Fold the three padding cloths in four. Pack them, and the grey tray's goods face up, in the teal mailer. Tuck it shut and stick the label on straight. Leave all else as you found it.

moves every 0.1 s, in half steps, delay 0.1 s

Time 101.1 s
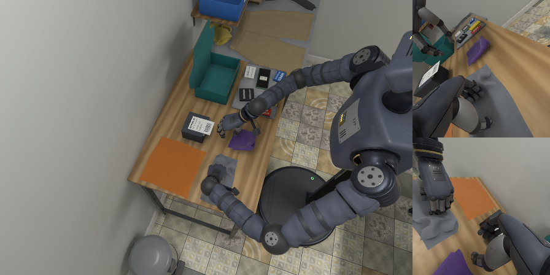C562 R524776397500600500401500489038t515521624i521573625m504573625r488574622l472576609e604746455 L513802352500600500470500405040t515482624i521426625m504426625r487427621l472426609e553726277

L502508499m500504500r500505500l500505500
L502508499t500495500i500504500m500504500r500505500l500505500
Lt500495500i500504500m500504500r500505500l500505500
L502506499t500495500m500504500r500505500l501505500
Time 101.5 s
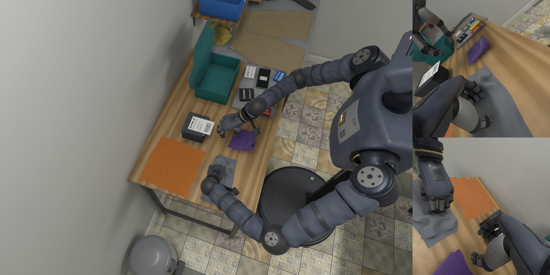C562 R524776397500600500401500489038t515521624i521573625m504573625r488574622l472576609e604746455 L513802352500600500470500405034t515479625i521430625m504431625r487432621l472431609e553726277

Lt500494500i500504501m500504501r500505500l501505500
Lt500494500m500504501r500505500l500505500
Lt500494500i500505500m500505500r500505500l500505500
Lt500494500i500507500m500506500r500505500l500505500
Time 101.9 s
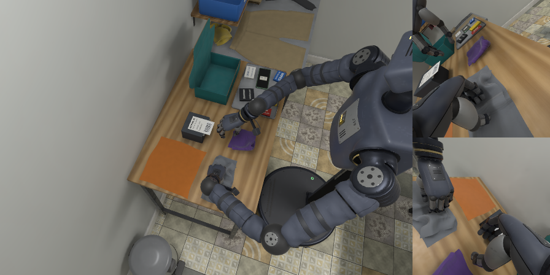C562 R524776397500600500401500489038t515521624i521573625m504573625r488574622l472576609e604746455 L513801352500600501470501405023t515473625i521435626m504437626r487439621l472438609e553726277

L500508497t500494500i500507500m500506500r500505500l500505500
Lt500494500i500507500m500505500r500505500l500505500
L500510497t500493499i500508499m500506499r500505500l500505500
Lt500494499i500508499m500506499r500505500l500505500
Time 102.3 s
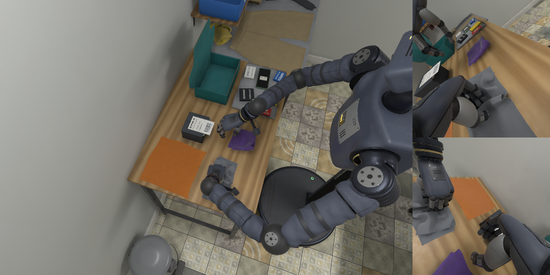C562 R524776397500600500401500489038t515521624i521573625m504573625r488574622l472576609e604746455 L513802352500600501470501405008t515467625i521443626m504444625r487446622l472445609e553727277

Lt500494500i500507500m500505500r500505500l500505500
Li500501499m500504500r500505500l500505500
Lt501493500i500500499m500505500r500505500l500504500
Lt501497499m500506500
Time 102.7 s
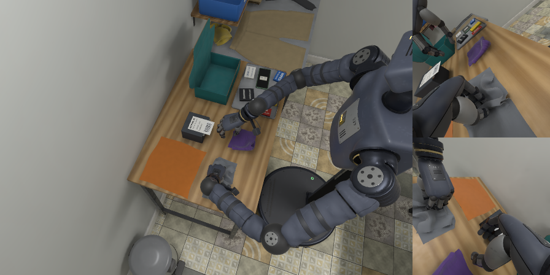C562 R524776397500600500401500489038t515521624i521573625m504573625r488574622l472576609e604746455 L513801352500600501470501405004t514464625i521445625m504447626r487450622l472450609e553726277

L502508499t501495499i500501500m500502499
Lt502483495i499508498m500504498
Lt503471489i499514495m500506496
Lt505463482i499517492m501509495
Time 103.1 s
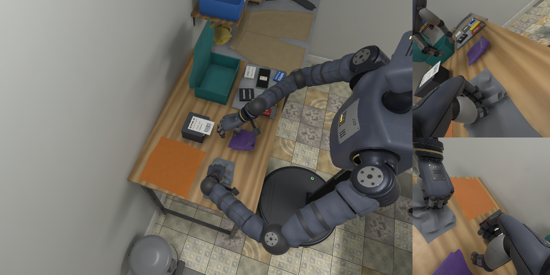C562 R524776397500600500401500489038t515521624i521573625m504573625r488574622l472576609e604746455 L512801352500600500470500405000t515463625i521447625m504448626r487452622l472451609e553726277

Li499517492m501510495
hold
L502508499i496514493
Li500516493
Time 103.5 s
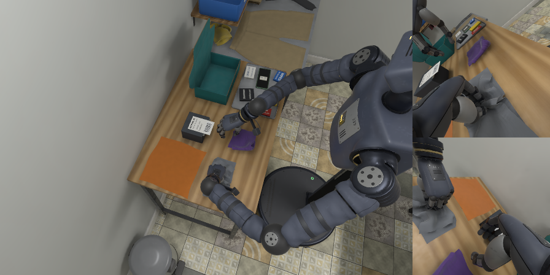C562 R524776397500600500401500489038t515521624i521573625m504573625r488574622l472576609e604746455 L513801352500600501470501405000t513460624i523449625m504448626r487452622l472451609e554726277

hold
L502506499i495513494
R500500500 Li493511495
L502508499
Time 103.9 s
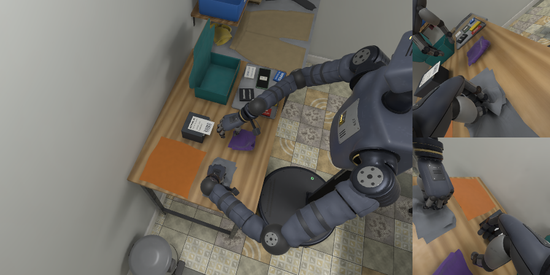C562 R524776397500600500401500489038t515521624i521573625m504573625r488574622l472576609e604746455 L513801352500600501470501405000t513460624i525450625m504448626r487452622l472451609e554726277

Li493512494
Li495513494
Li497515493
Lt507467484
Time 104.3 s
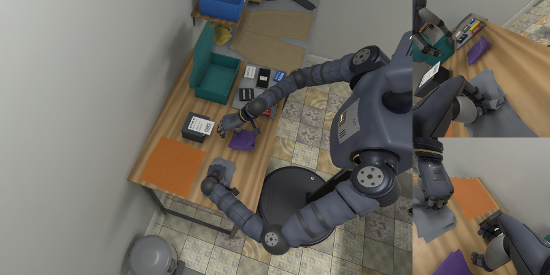C562 R524776397500600500401500489038t515521624i521573625m504573625r488574622l472576609e604746455 L513801352500600501470501405000t512460624i524450625m504447626r487452622l472451609e554726277

Li496514493
hold
hold
hold
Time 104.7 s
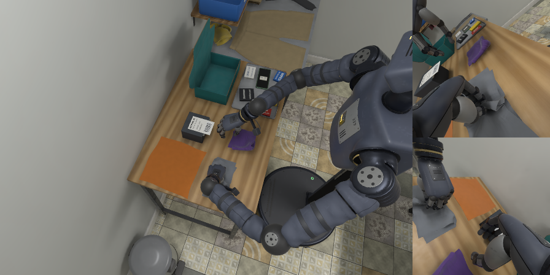C562 R524776397500600500401500489038t515521624i521573625m504573625r488574622l472576609e604746455 L513801352500600501470501405000t511460624i521449625m504447626r487452622l472451609e554726277

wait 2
L500496500
L502490499
L500478500
L500466500
L502454499m501512494
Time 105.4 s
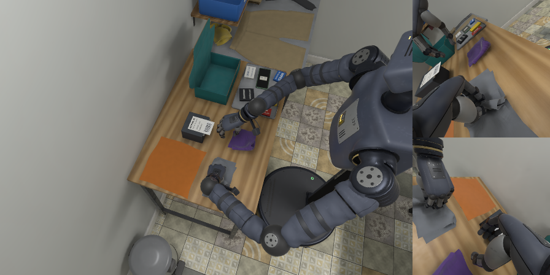C562 R524776397500600500401500489038t515521624i521573625m504573625r488574622l472576609e604746455 L513798352500600500470500405000t511460624i521449625m504447626r487452622l472451609e553725275

L502450499
L501448502
L501448504499500498500
L501448507
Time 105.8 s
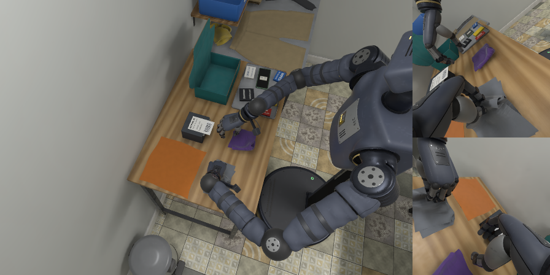C562 R524776397500600500401500489038t515521624i521573625m504573625r488574622l472576609e604746455 L513786352501600500470500405000t511460624i521449625m505447627r487452622l472451609e552720272

L502448512
L506450513500500500500e490476495
L506454516e489474496
L507458520e490484503
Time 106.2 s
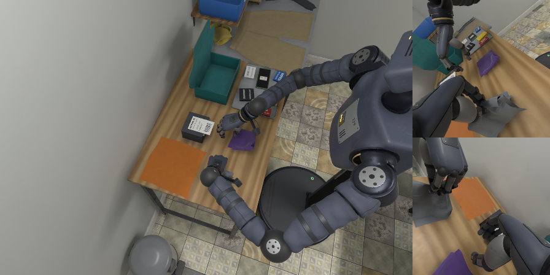C562 R524776397500600500401500489038t515521624i521573625m504573625r488574622l472576609e604746455 L514777354501600500470500405000t511460624i521449625m506447627r487452622l472451609e550715271

L508462528e489490509
L509468532
L510474533
L509482526
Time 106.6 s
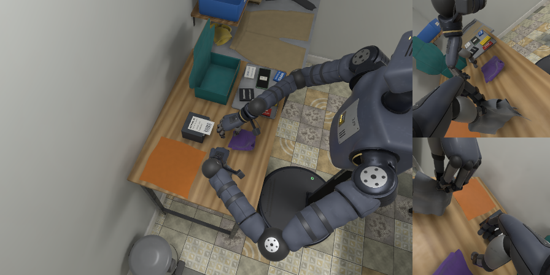C562 R524776397500600500401500489038t515521624i521573625m504573625r488574622l472576609e604747455 L516768361501600500470500405000t511460624i521449625m506447627r487452622l472451609e548714274

L507488518
L503494510
hold
L500500500
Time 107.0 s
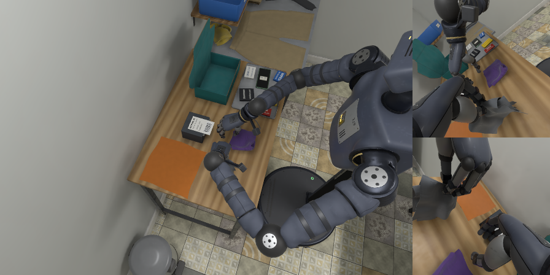C562 R524776397500600500401500489038t515521624i521573625m504573625r488574622l472576609e604747455 L517767363501600500470500405000t511460624i521449625m506447627r487452622l472451609e547713275

hold
hold
hold
hold
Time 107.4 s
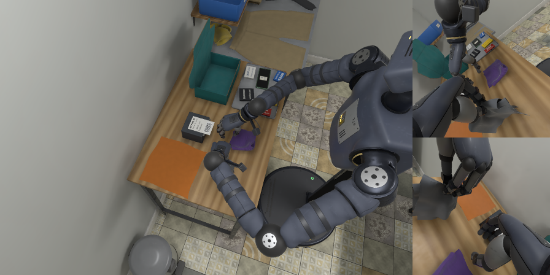C562 R524776397500600500401500489038t515521624i521573625m504573625r488574622l472576609e604747455 L517767363501600500470500405000t511460624i521449625m506447627r487452622l472451609e547713275

hold
hold
hold
hold
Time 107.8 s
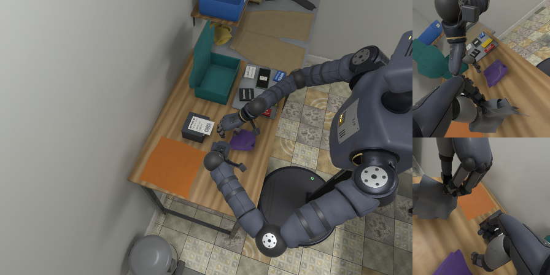C562 R524776397500600500401500489038t515521624i521573625m504573625r488574622l472576609e604747455 L517767363501600500470500405000t511460624i521449625m506447627r487452622l472451609e547713275

hold
hold
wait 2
L504504505
L509510511
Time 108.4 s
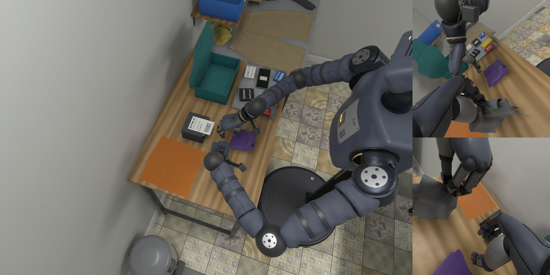C562 R524776397500600500401500489038t515521624i521573625m504573625r488574622l472576609e604747455 L517767364501600500470500405000t511460624i521449625m506447627r487452622l472451609e547714275

L512518514
L509522511501500502500
L503526500
L497526487504500499500
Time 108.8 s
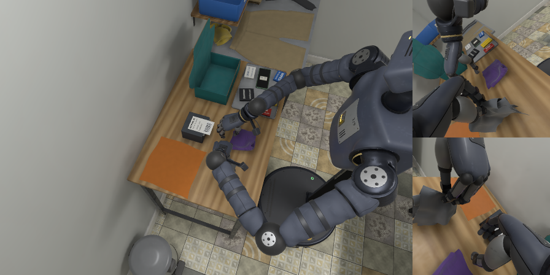C562 R524776397500600500401500489038t515521624i521573625m504573625r488574622l472576609e604747455 L518772365500600500470501405000t511460624i521449625m506447627r487452622l472451609e548716276

L492526472506500498500
L489526462507500499500
L488524461506500500500
L489524462506500498500
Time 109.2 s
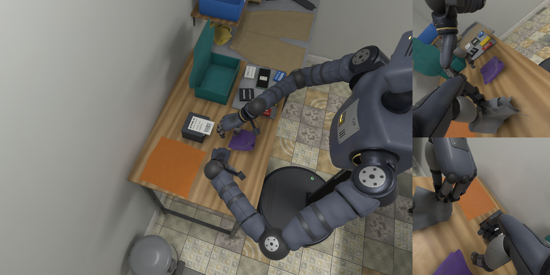C562 R524776397500600500401500489038t515521624i521573625m504573625r488574622l472576609e604747455 L516777359501600505470505405000t511460624i521449625m506447627r487452622l472451609e551718272

L490524464506500498500
L490522464506500498500
L490522464506500498500
L489522465507500499500e511504488
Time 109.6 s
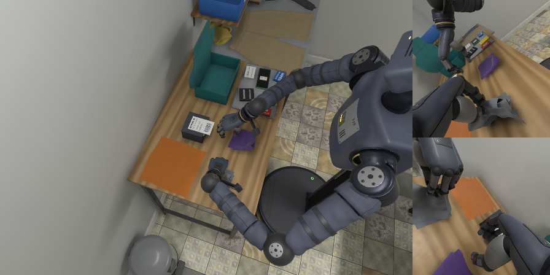C562 R524776397500600500401500489038t515521624i521573625m504573625r488574622l472576609e604747455 L514783350503599510470510405000t511460624i521449625m506447627r487452622l472451609e555721269

L490524467507500499500e509504489
L490524467506500498500
L490524467506500498500
L490524467507500499500
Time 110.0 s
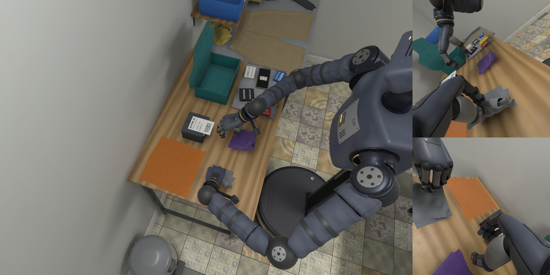C562 R524776397500600500401500489038t515521624i521573625m504573625r488574622l472576609e604747455 L511788343504599515470516406000t511460624i521449625m506447627r487452622l472451609e557722267

L490524467509500498500
L492524465507500496500
L490524467506500498500
L490526467506500498500
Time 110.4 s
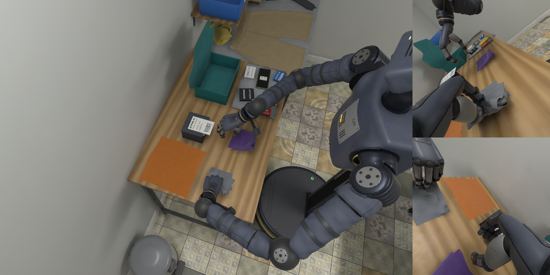C562 R524776397500600500401500489038t515521624i521573625m504573625r488574622l472576609e604746455 L510792337506598520471521407000t511460624i521449625m506447627r487452622l472451609e559725267

L490526467507500499500
L491524468507500499500
L491520471
L491514474502500499500
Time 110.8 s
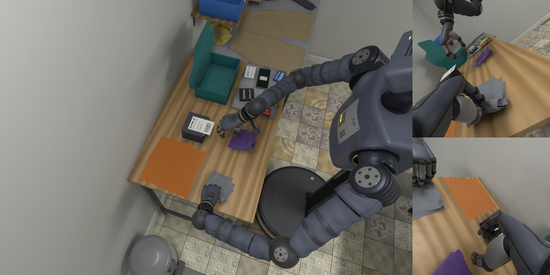C562 R524776397500600500401500489038t515521624i521573625m504573625r488574622l472576609e604746455 L507798329507597524471525408000t511460624i521449625m506447626r487452622l472451609e559727268

L493508477
L496504483
hold
hold
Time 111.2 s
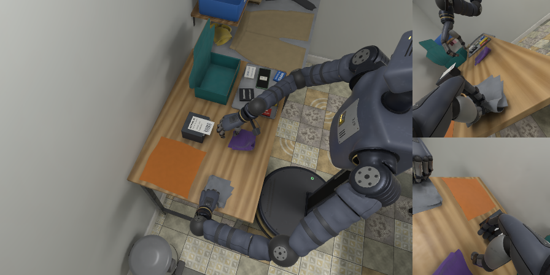C562 R524776397500600500401500489038t515521624i521573625m504573625r488574622l472576609e604747455 L506799326508597525471526408000t511460624i521449625m506447626r487452622l472451609e559728269

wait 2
L500500500m499512494
Lt506479490i500507496m499504496r499494501l499494501
Lt504502498i500490500m499490499r499484501l498485501
Lt504518500i500478501m500485499r500477500l499478501
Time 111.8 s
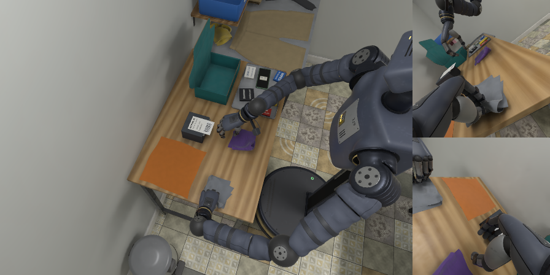C562 R524776397500600500401500489038t515521624i521573625m504573625r488574622l472576609e604747455 L506799326508597524471526408000t511459624i521448625m504445626r487449622l471448610e559728269

Lt504523501m500487499r500481500l501480499
Li500487500m500488500r501490499
Lt500507500i500497499r501496499l502495499
hold
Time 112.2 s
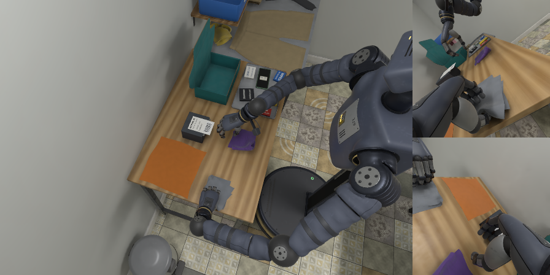C562 R524776397500600500401500489038t515521624i521573625m504573625r488574622l472576609e604747455 L506799326508597524471526408038t516480624i521427625m504428625r487428622l472425609e559728269

Lm500499500
hold
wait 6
L499486498
L500470497
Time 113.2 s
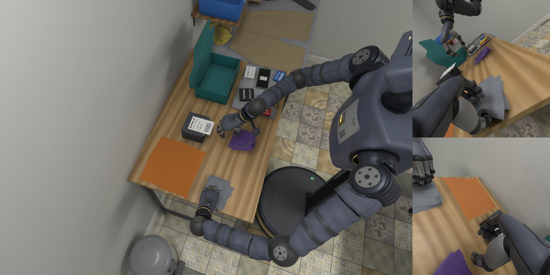C562 R524776397500600500401500489038t515521624i521573625m504573625r488574622l472576609e604747455 L506797326508597524471526408038t515480624i521427625m504427625r488427621l473425609e559727268

L499456496498500501500e499474474
L499448496497498500500
L499452498494488500500
L497460503490478501500
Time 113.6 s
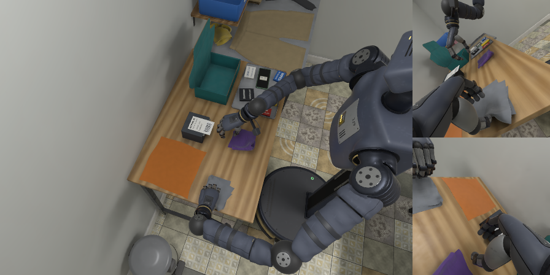C562 R524776397500600500401500489038t515521624i521573625m504573625r488574622l472576609e604746455 L506788326506597522474523406038t515480624i521427625m504427625r488427621l473425609e560722262

L496466508490474501500
L493470511490472501500
L492474512489472499500
L490476513487472500500
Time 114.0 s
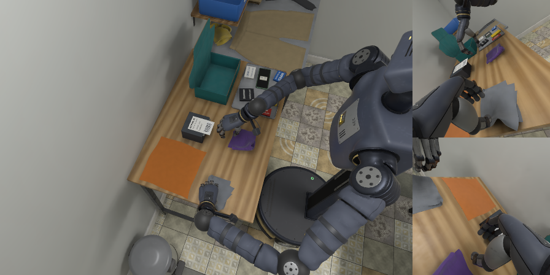C562 R524776397500600500401500489038t515521624i521573625m504573625r488574622l472576609e604746455 L504781328502599514496514401038t515480624i521427625m504427625r488427621l473425609e562717256

L489480515487472500500
L487482516489472499500
L487484516489472499500
L486486514487472500500e490476498
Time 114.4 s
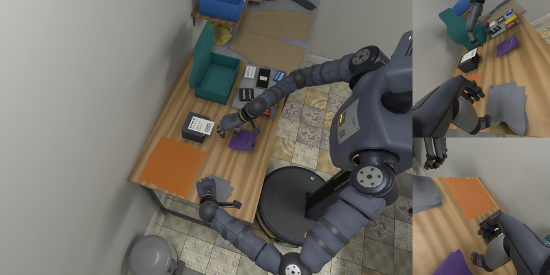C562 R524776397500600500401500489038t515521624i521573625m504573625r488574622l472576609e604746455 L502777330500600506515506401038t515480624i521427625m504427625r488427621l473425609e561713255

L488488513490472501500
L488488513493470501500
L490488513497470500500
L489488512500470500500
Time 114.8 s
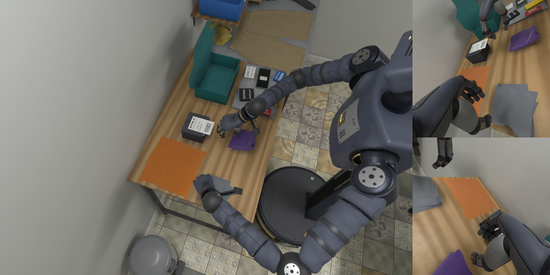C562 R524776397500600500401500489038t515521624i521573625m504573625r488574622l472576609e604746455 L499775333500600500538500408038t515480624i521427625m504427625r488427621l473425609e560710255

L488490510500468500500
L486490512500468500500
L488492513500470500500
L486494512500470500500
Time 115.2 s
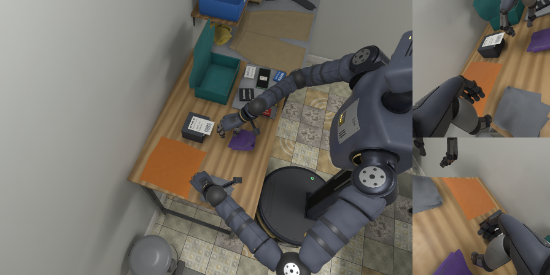C562 R524776397500600500401500489038t515521624i521573625m504573625r488574622l472576609e604746455 L496773336500600500558500419038t515480624i521427625m504427625r488427621l473425609e559710255

L488494510500472500500
L491496508500476500500
L494498505500482500500
L494498505500488500500
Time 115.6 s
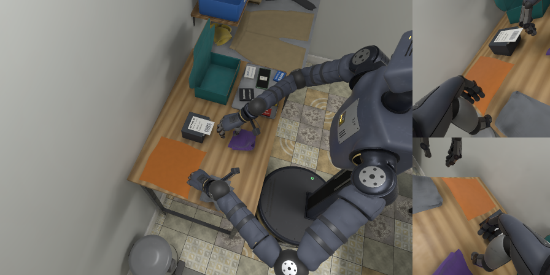C562 R524776397500600500401500489038t515521624i521573625m504573625r488574622l472576609e604746455 L494772337500600500571500429038t515480624i521427625m504427625r488427621l473425609e558711257

L497498503500494500500
hold
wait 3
L501502502
hold
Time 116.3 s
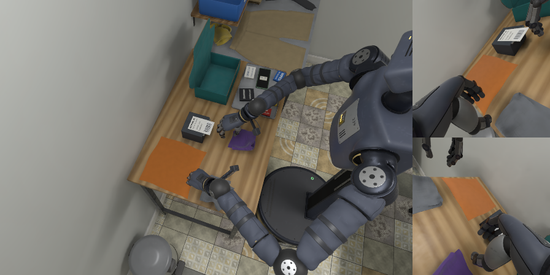C562 R524776397500600500401500489038t515521624i521573625m504573625r488574622l472576609e604746455 L493772337500600500572500430038t515480624i521427625m504427625r488427621l473425609e558711257

hold
hold
B504500502
B515500508
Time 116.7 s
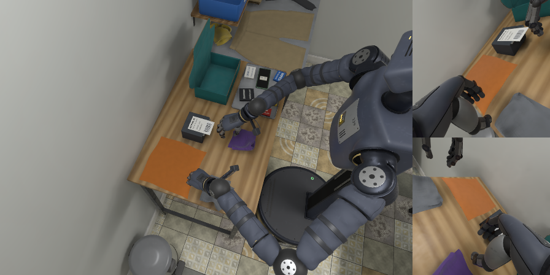C562 R524776397500600500401500489038t515521624i521573625m504573625r488574622l472576609e604746455 L493772337500600500572500431038t515480624i521427625m504427625r488427621l473425609e558711257

B530500517
B544501524
R489506499 L490508498 B553501529
B556501529
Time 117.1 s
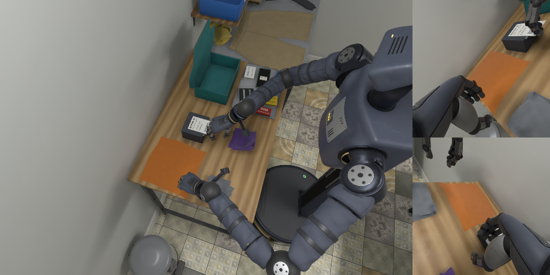C562 R501776392500600500402500482038t515521624i521573625m504573625r488574622l472576609e581746455 L476773330500600500577500436038t515480624i521427625m504427625r488427621l473425609e548711255

B553501528
B544501524
B530501517
R507496502 L506496500 B514500507
